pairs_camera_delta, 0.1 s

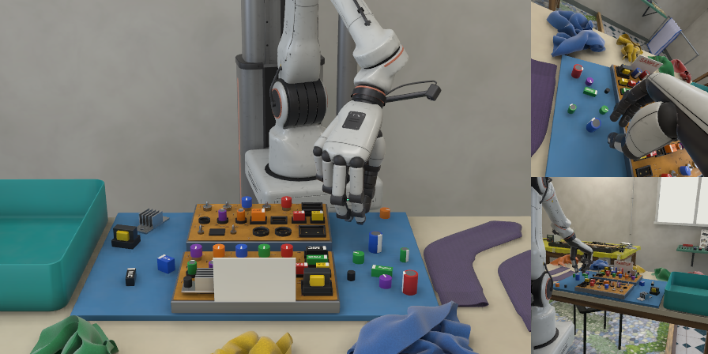R 174 59 1452, 4 92 38, -54 34 -77, 20, tips 21 46 176, 34 87 178, 9 87 178, -14 57 92, -30 56 81. Base. Camera 684, -1 -93 -37

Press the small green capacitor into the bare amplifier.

position x=+34 y=+10 z=-25 rotation rx=+0.2 ry=+11.7 rz=+5.8 grip=-1 thumb thumb_x=+0 thumb_y=+0 thumb_z=+0 index index_x=+0 index_y=+0 index_z=+0 middle middle_x=+0 middle_y=+0 middle_z=+0 ring ring_x=+0 ring_y=+0 ring_z=+1 little little_x=+0 little_y=+0 little_z=+2 | base forward=+0 left=+0 turn_left=+0.0
